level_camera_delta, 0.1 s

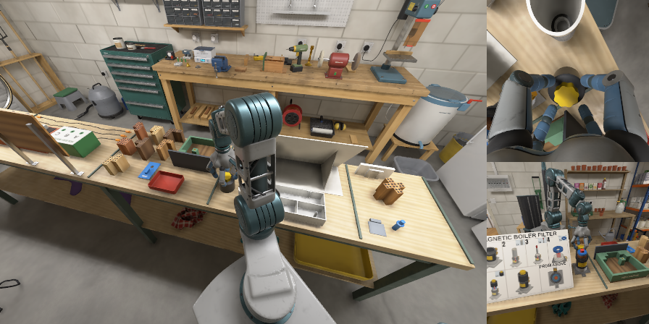R -80 631 542, 0 100 0, -100 0 9, 68, tips 0 -44 157, 44 0 157, 0 43 157, -44 0 158. Base. Camera 712, 0 71 71, 100 0 0

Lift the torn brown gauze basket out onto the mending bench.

R500457501500500500499t500500500i500500501m500500500r500500500 B500500500
